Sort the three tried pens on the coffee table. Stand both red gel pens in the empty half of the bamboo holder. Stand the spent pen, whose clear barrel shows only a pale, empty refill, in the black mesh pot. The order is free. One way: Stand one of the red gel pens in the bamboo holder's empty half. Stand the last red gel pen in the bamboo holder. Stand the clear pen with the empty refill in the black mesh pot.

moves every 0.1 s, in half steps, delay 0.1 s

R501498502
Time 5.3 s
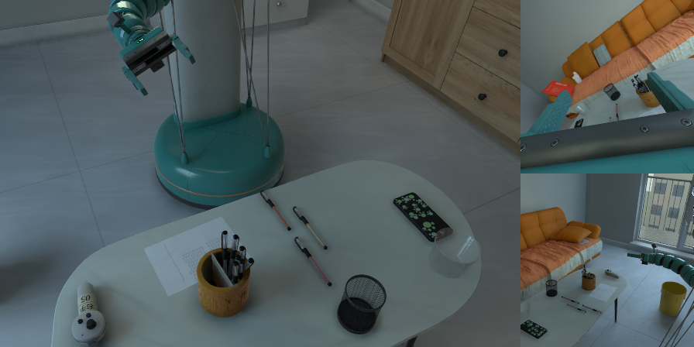C543 R459616446555507417422538451110e431616554

R509502495504500495500
R523506484510502489500
R533510478518508480500
R535512477529518466500e498496492
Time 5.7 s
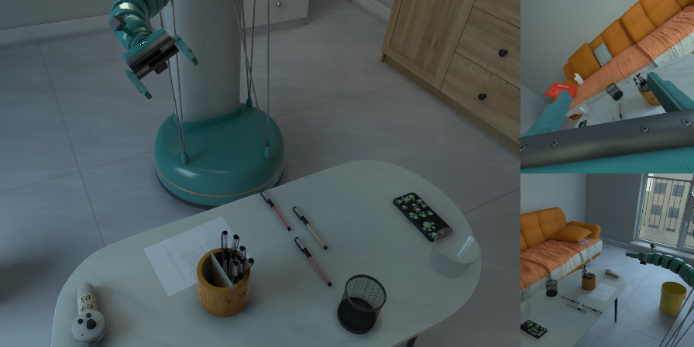C543 R462617443555508417423545454110e430616553

R533512480530526454500e518502499
R532510483525530448500e545512505
R533510485520532444487e577520512
R537510487512534439500
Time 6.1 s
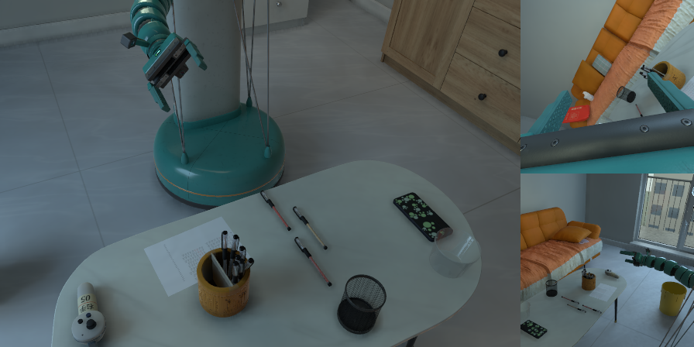C543 R469619439542509410438575478110e434617552

R535510493508530439475e585518514
R533514501506518448500e558512511
R527514502505512457500
R524510502503508458487e587498508
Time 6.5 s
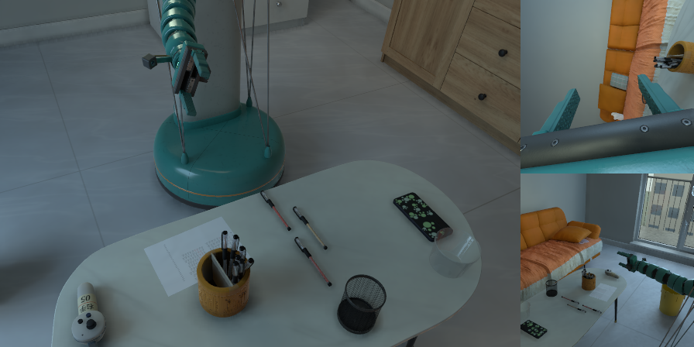C543 R476622438528501404471595492085e450621555

R531508505507502449500e573494505
R541510510511494437487e538498505
R542514515522488435500e473506505
R540512516529482440488e404512495
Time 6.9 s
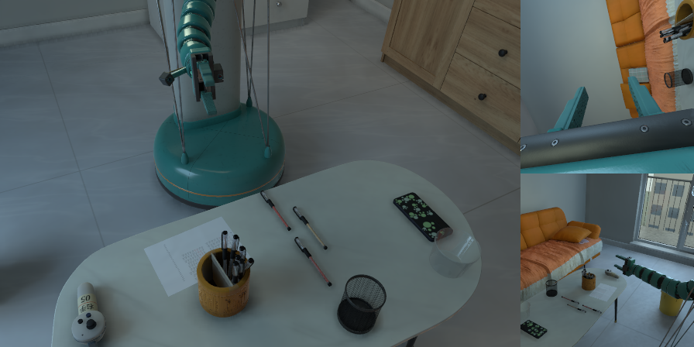C543 R483625439526497404511599500059e465620556

R532506514529484455500
R524500509525490471500e372494458
R521500508523492479500e396482451
R522506510524492481500e425478454
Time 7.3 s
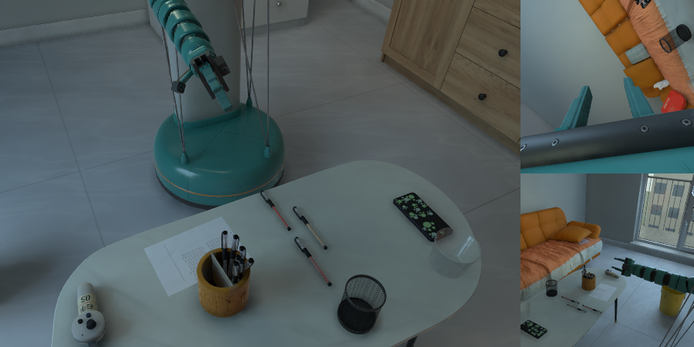C543 R489626441537507407538590522047e442621552

R521502508527496479487e443472455
R525502511536498478500e448460445
R532504514545496478500e451446431
R535508516553502475500e468438424
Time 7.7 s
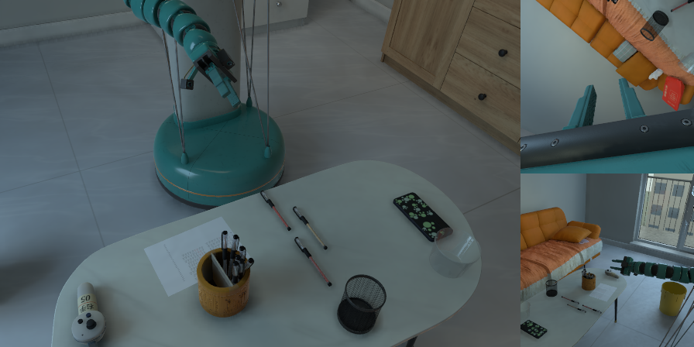C543 R493627443543521412550575542034e428615541

R541508517562510474500e492436421
R542510519565518477500e523452430
R545506520566526479500e554478446
R544504518560532480500e578500460
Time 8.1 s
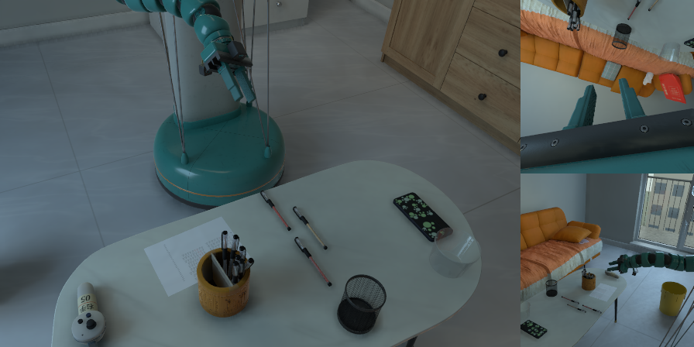C543 R501629446541550424566541563034e426603526

R544500518553534480500
R544498515544534480500
R543496514535532484500
R540494508522522489500
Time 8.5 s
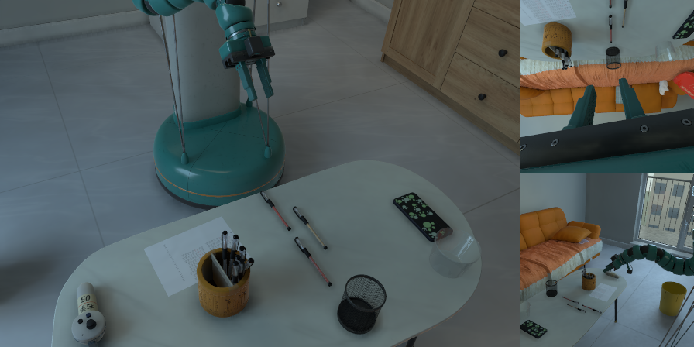C543 R510629449534570437584508553034e444604519

R533500504510512494500
R521500499503506498500
R510500501
hold
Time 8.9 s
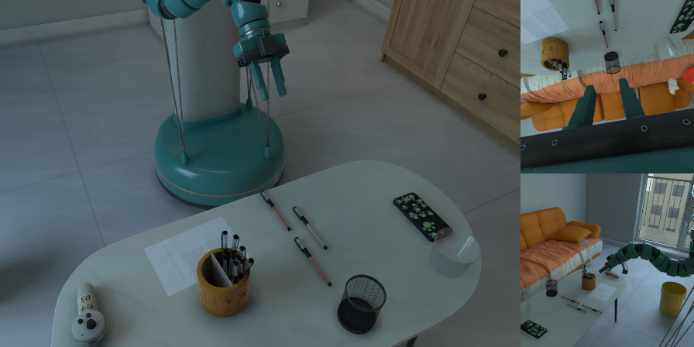C543 R516629450531573440589500546034e454605517

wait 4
R501498502
hold
hold
hold
R501502502
R501510502e498512501
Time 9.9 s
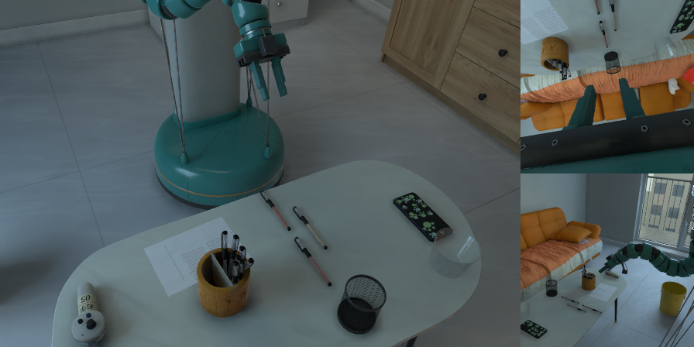C543 R516629450531573439589500546034e454605517

R499520503e497524499
R499530503e499534498
R501538502e500540500
R501544502e499544503
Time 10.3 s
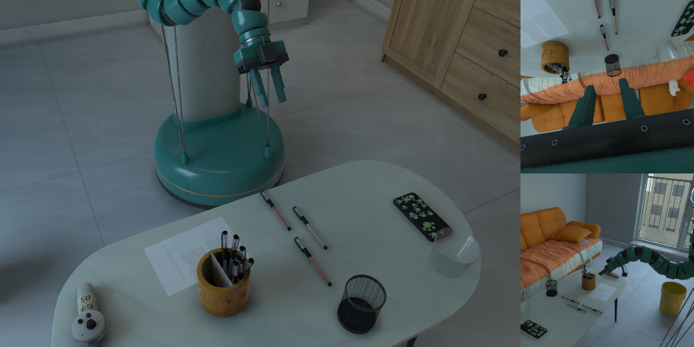C543 R516635450531573439589500546034e454609517

R501552502e498546504
R501550502e497546502
R501546502e498546501
R501542502e500544500
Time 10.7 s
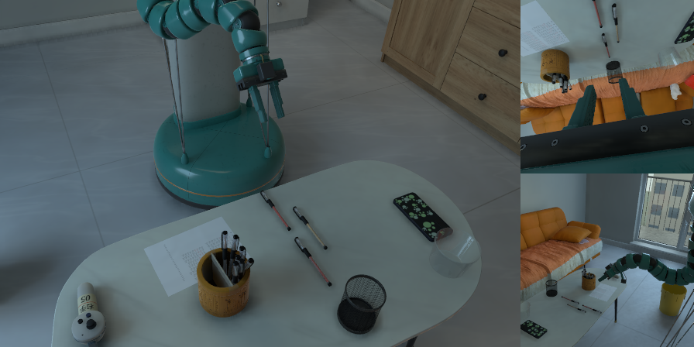C543 R516646450531573439589500546034e454619517

R501540502e500542500
R501538502e500540500
R501540502e498542501
R501540502e500542500
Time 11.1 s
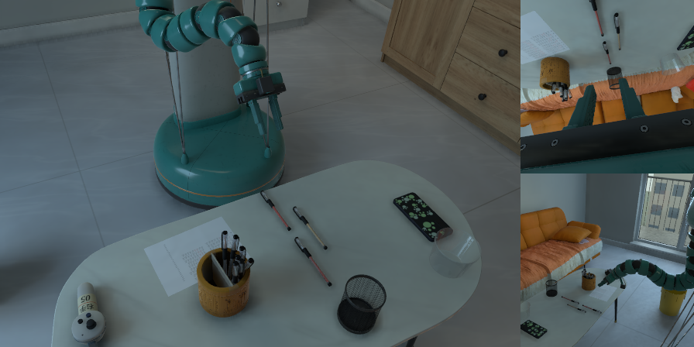C543 R516654450531573439589500546034e454628517

R501538502e500542500
R501540502e500542500
R501540502e498542501
R501538502e500542500
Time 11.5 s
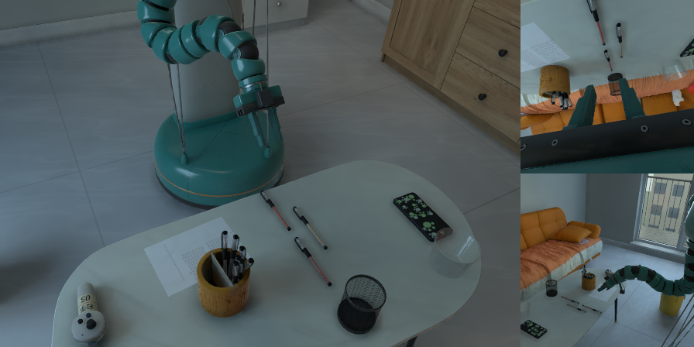C543 R516663450531573439589500546034e454637517

R501540502e500542500
R500540500e498542501
R498542501e498542501
R501540502e498542501
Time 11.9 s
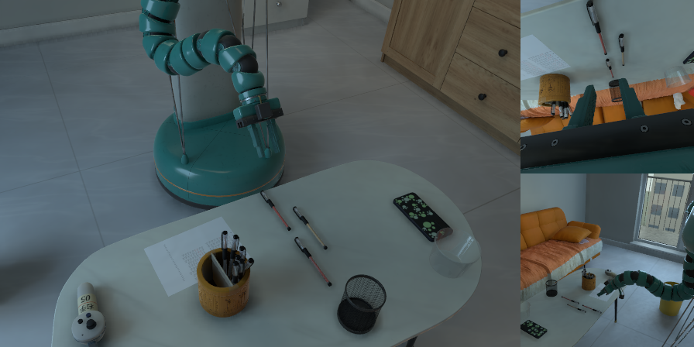C543 R516672450531573439589500546034e454645517

R501540502e500542500
R501540502e500542500
R501540502e498542501
R501542502e498542501
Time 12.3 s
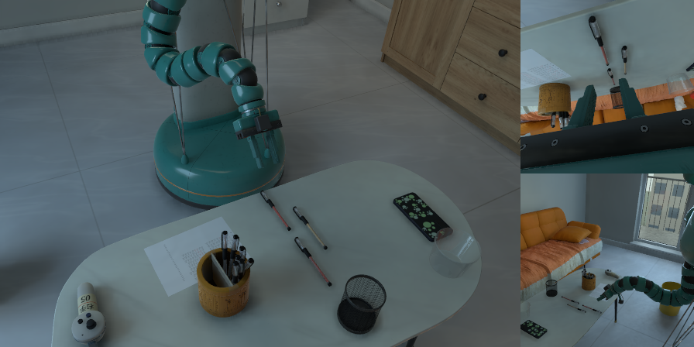C543 R516681450531573439589500546034e454654517

R501538502e500542500
R500540500e500544500
R500542500e500544500
R501544502e498544501
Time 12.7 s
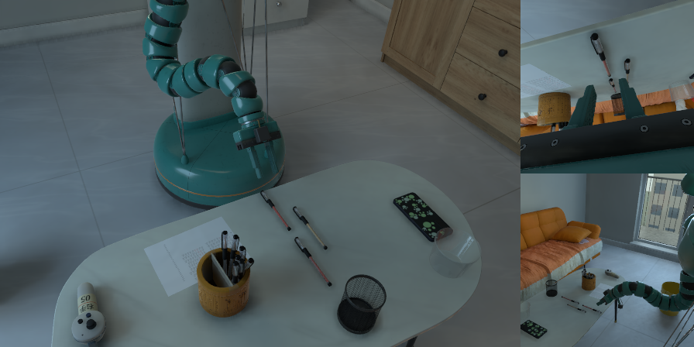C543 R516690450531573439589500546034e454663517

R501538502e500542500
R501532502e501540497
R500522500e501530497
R498514501e500518500
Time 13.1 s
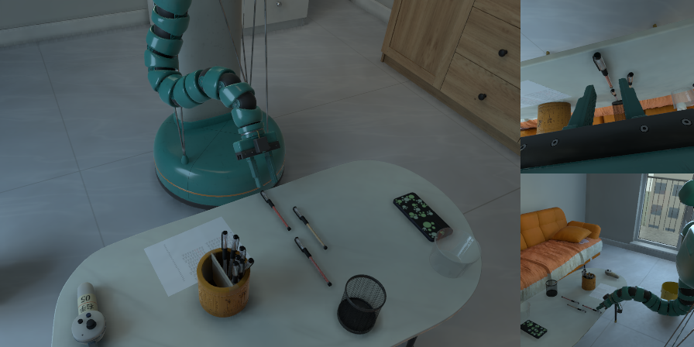C543 R516698450531573439589500546034e454672517

Re498506501
hold
hold
R502514496
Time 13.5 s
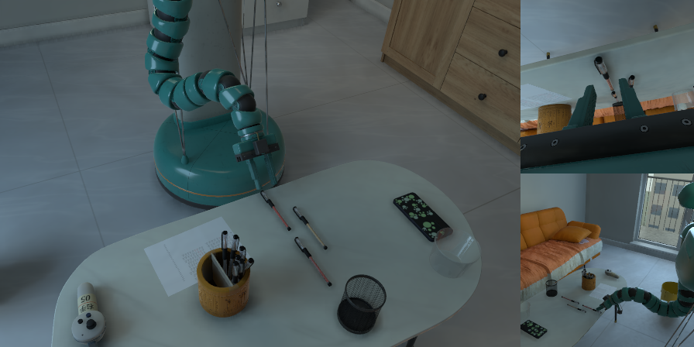C543 R516699450531573439589500546034e454674517

R504526491
R501532490
R501528495
R503520498
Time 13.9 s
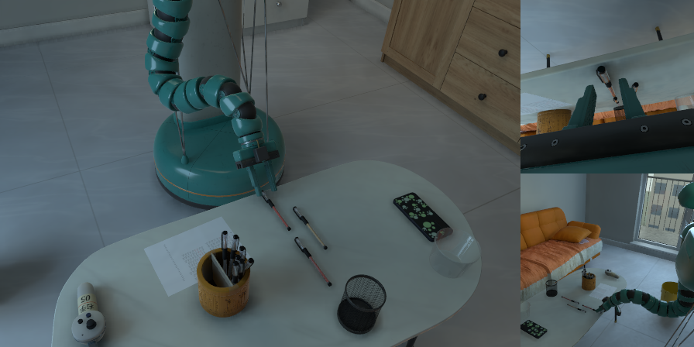C543 R516704448531573440589500546034e454676517

R502516499500500500475
hold
R498504501
hold
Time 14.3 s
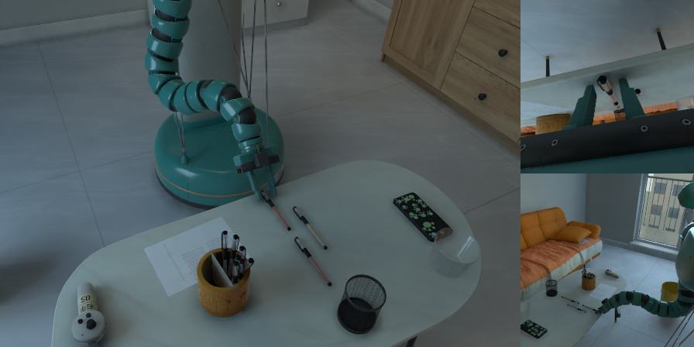C543 R517707448531573440589500546034e454677517

hold
hold
hold
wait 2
R503480493500500500490
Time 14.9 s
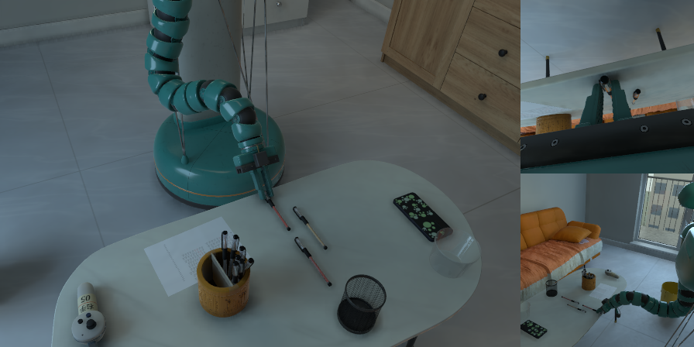C543 R517707448531573440589500546013e453677517

R506458482
R504434465502504496500
R501416448504508491500
R496404435507516484500
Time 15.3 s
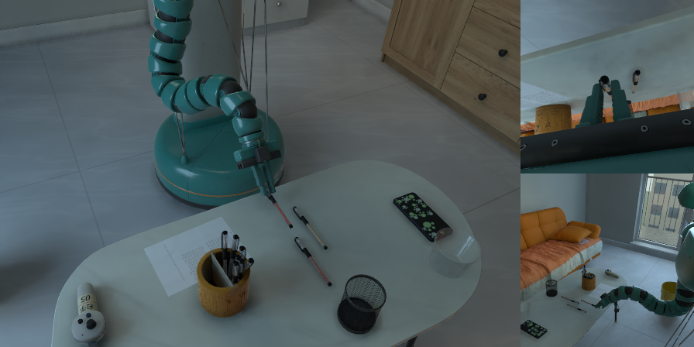C543 R517697443532573440589498545013e456674513

R489398427509522476500
R480402424512530465500
R473404421514534457500
R467412422514538450500
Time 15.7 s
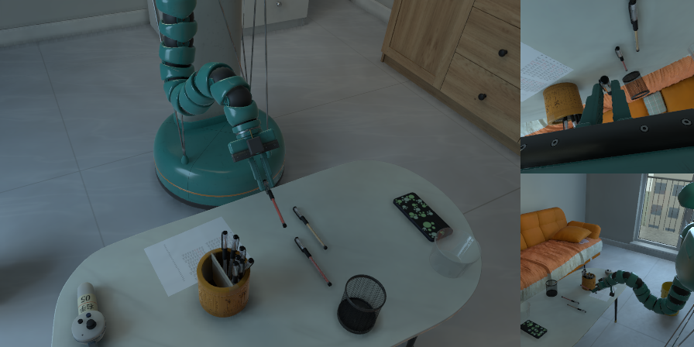C543 R514677427536571440593476527013e464666501

R464420426515542444500
R465428430519542442500
R463438436521540443500e511472461
R465448442524542443500
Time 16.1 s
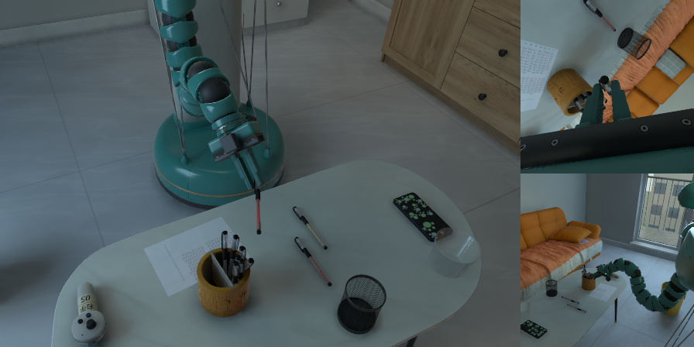C543 R507661411546563437579438495013e469660491

R466454444528542446500
R469458449532542448500
R468462451536542451500
R470466455540544455500
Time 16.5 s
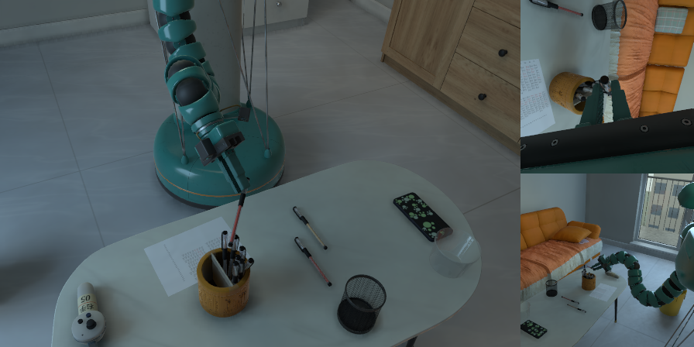C543 R500652399550558436543419460013e472652482

R470472458544544457500
R472474458546544460500
R474476457547542462500
R474476457547544465500
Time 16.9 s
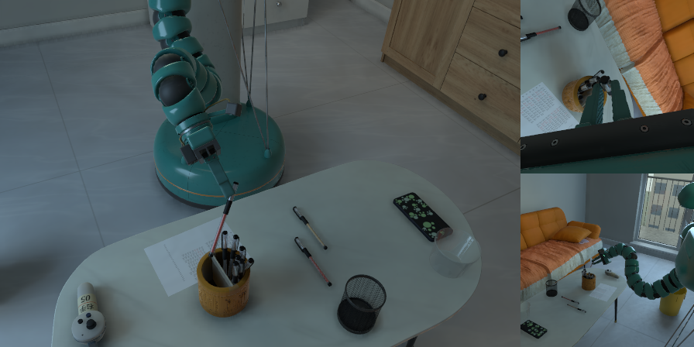C543 R494647389549564440500431427013e473639472

R474478457547544465500
R476484456547546465500
R479486454546546463500
R485492453544544464500
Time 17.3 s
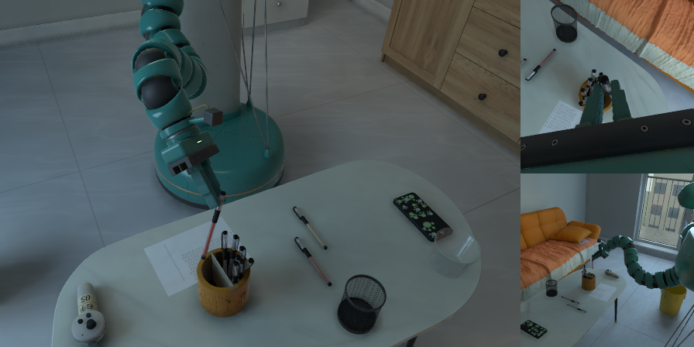C543 R489643379548571448460465415013e465626461

R491498450538542466500
R499516452530534472500
R508528455522526478500
R508532472511516487500
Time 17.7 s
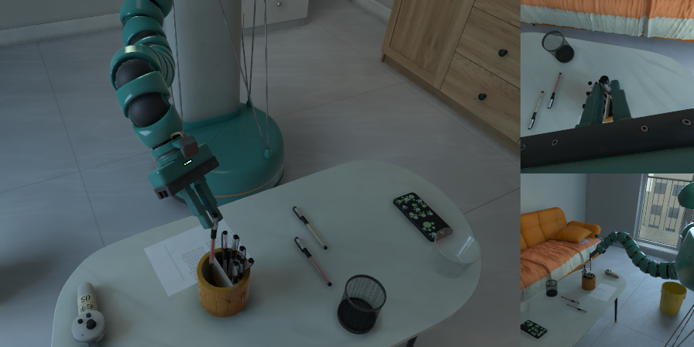C543 R488645369550574454434498425013e450617451

R509526488
R505516497499502498500
hold
hold
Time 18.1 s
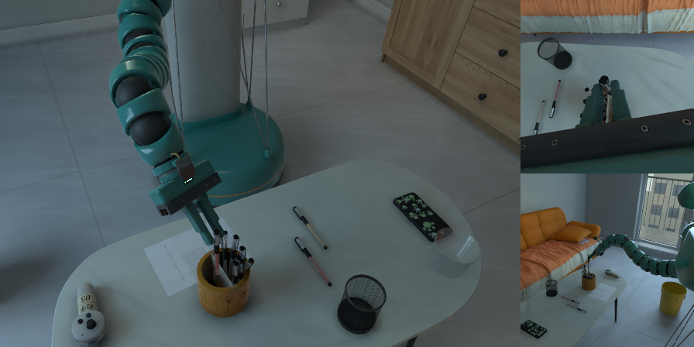C543 R489650365550573454430503428013e447618448

hold
hold
hold
R504496502
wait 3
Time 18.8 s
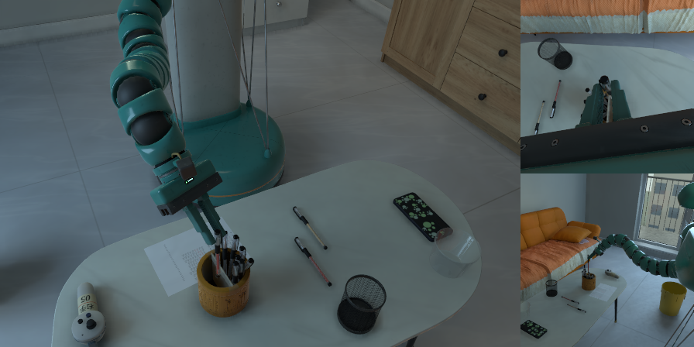C543 R490650366550573454430503428013e447618448

R499516503
R500536504
R500556507
R500568507501500502500
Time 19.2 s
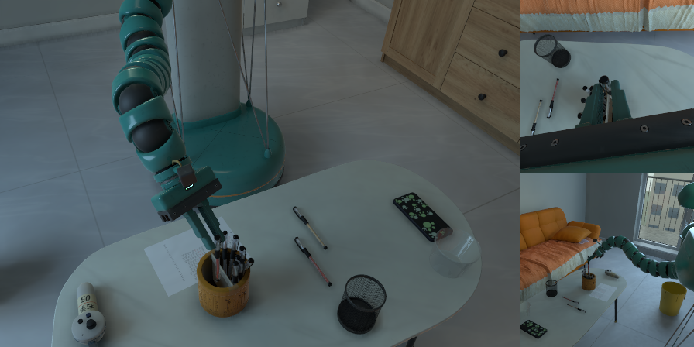C543 R490655366550573454430503428013e448620449

R498572508
R500566507500500500500
R499554505
R499544505
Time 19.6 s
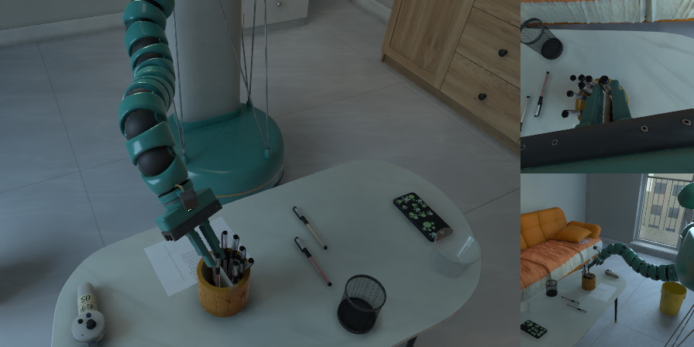C543 R489670367550573455430503428013e449629451

R498530504
R498520504500500500512
R499508503
R501502502
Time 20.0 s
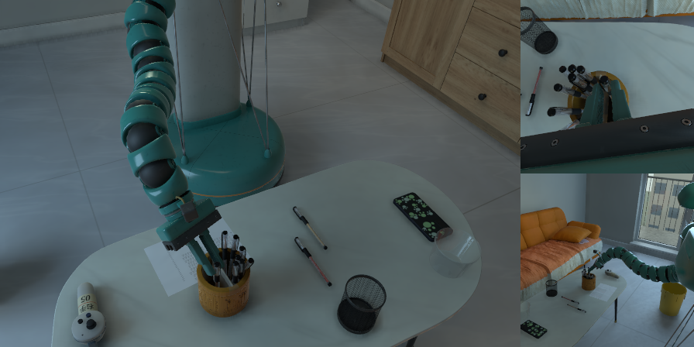C543 R489677368550574455431503428013e449634452

hold
hold
hold
hold
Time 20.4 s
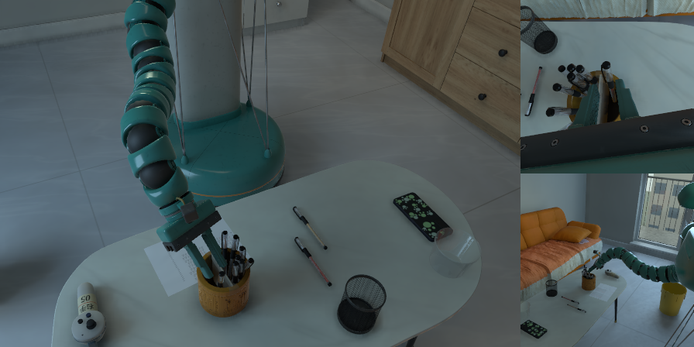C543 R489677368550574455431503428025e449634452

hold
hold
hold
R498498501
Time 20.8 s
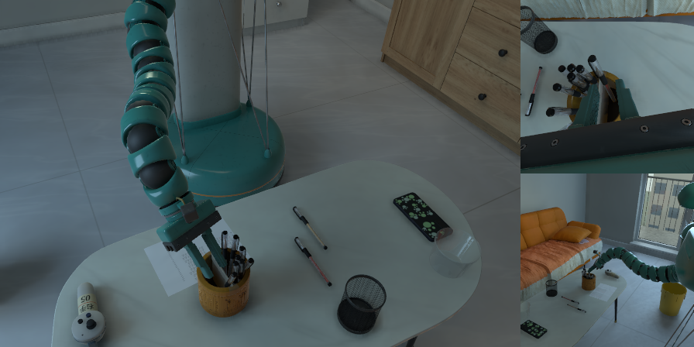C543 R489677368550574455431503428025e449634452

hold
R499496503
hold
hold
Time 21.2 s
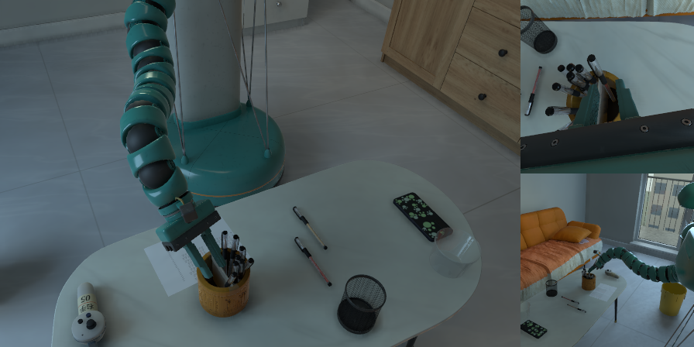C543 R489677368550574455430503428025e449634452

R500478507e499490503
R500456516498498501500
R514438531492490507500
R532436549485480514500
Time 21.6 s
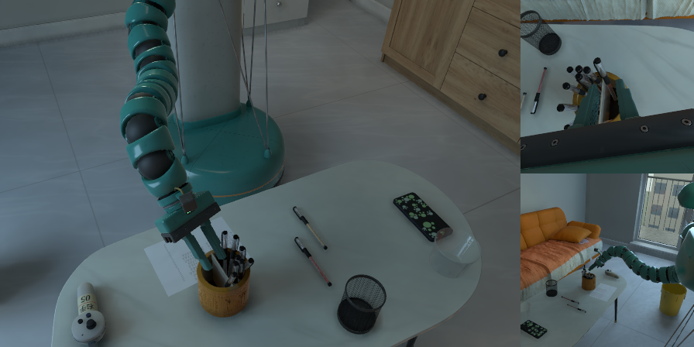C543 R489671370550573455431502427025e450633453

R543448551472468524500
R546474549464456533500
R548494545461450540500
R546506542461450540503
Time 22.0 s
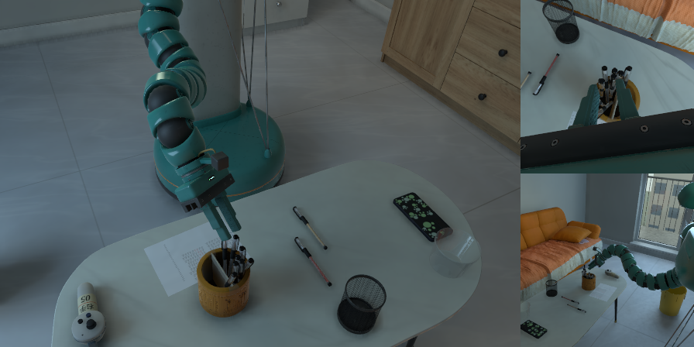C543 R497662380549572451454474415025e465634462

R546512542461450540500
R548520541462448542505
R545524536460448543500
R544524534460450543500
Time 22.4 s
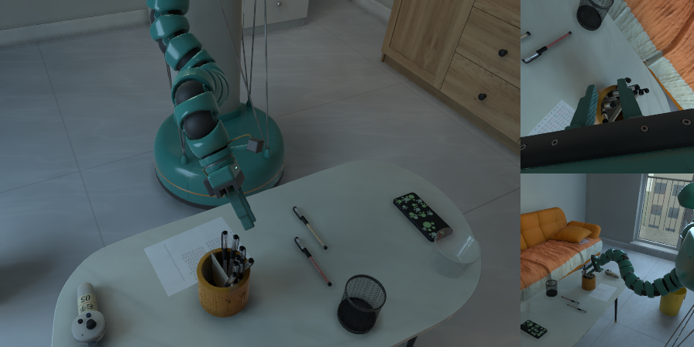C543 R506665388546572448497443418030e478640471

R540528535461452544500
R542532535463452543500
R540532532463452543500
R536530529464452545504
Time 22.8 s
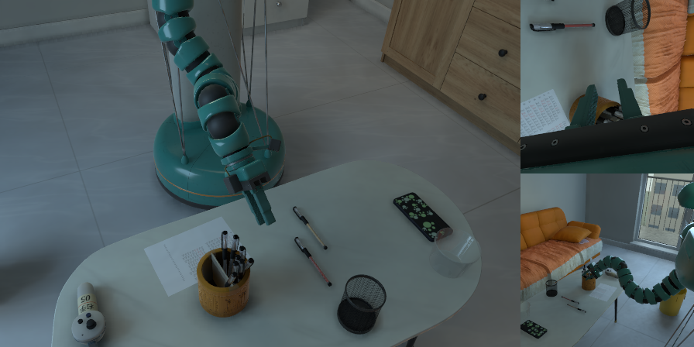C543 R515672395543571444543429444030e485649480

R538532528465452547500
R538536528465452547500
R536538529465452547500
R536536529467454546500
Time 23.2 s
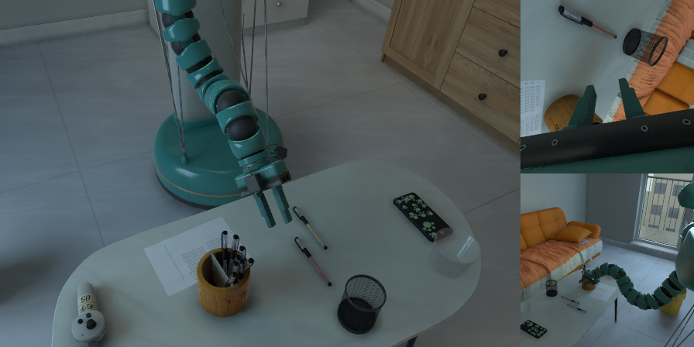C543 R522679401540570441579441483034e487657487

R534534526468454547500
R534536526469454549500
R532538525470456546500
R531538524472460543500
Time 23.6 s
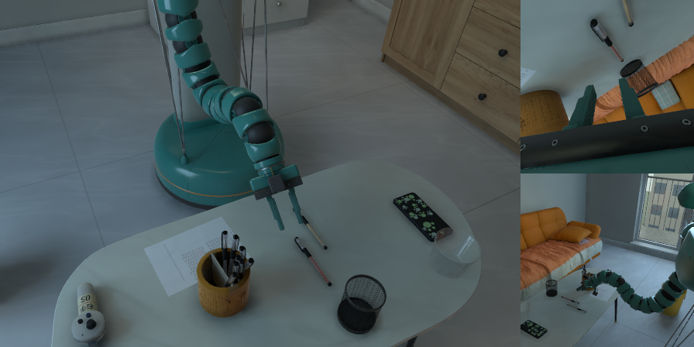C543 R530687406536569437593473524034e486665492

R529542520478468537500
R526546517486478527500
R521540511492488514500
R512528504
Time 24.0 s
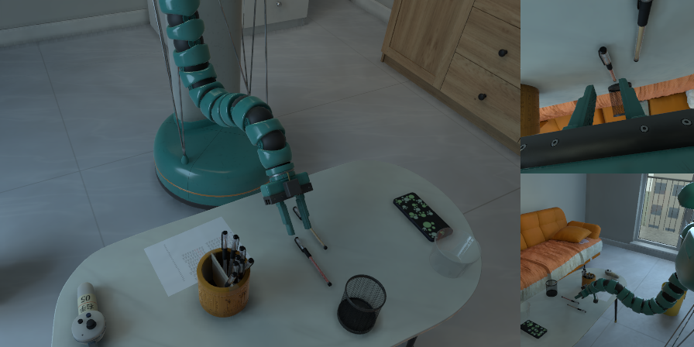C543 R536697410533568435589499545034e485670496

R504516502
hold
R501498502
hold
R501500502
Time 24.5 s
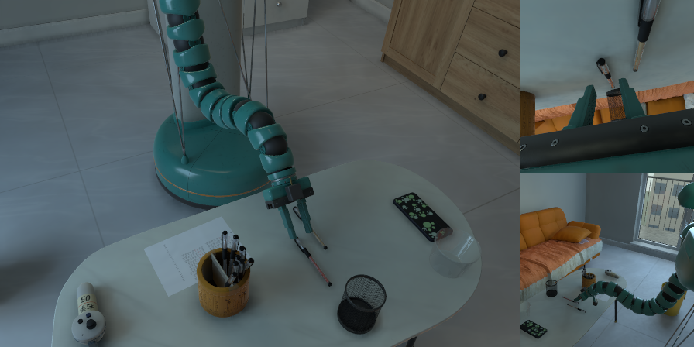C543 R536700410533568435589500546034e486671496

R502510496
R506520491
R506526491
R504524495
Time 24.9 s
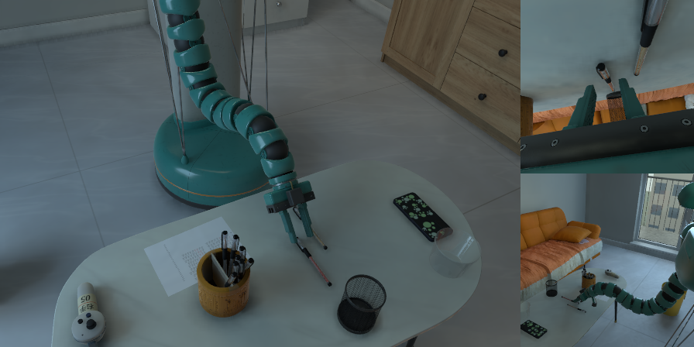C543 R537703409534568435589500546034e486672496

R502520499
R500512500499498498475
R501506502
R501502502500500500500
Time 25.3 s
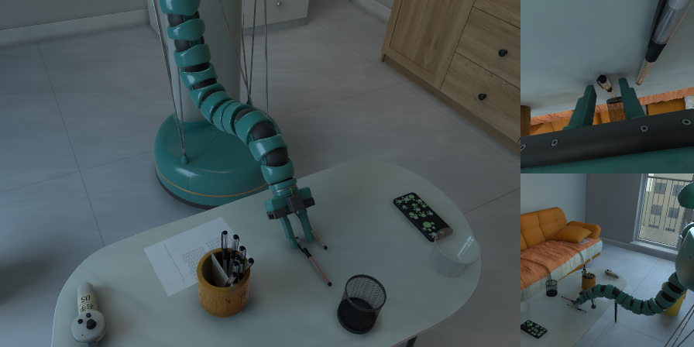C543 R538707408534568435588500547034e486673496

R501500502
hold
hold
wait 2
R497480495500500500490
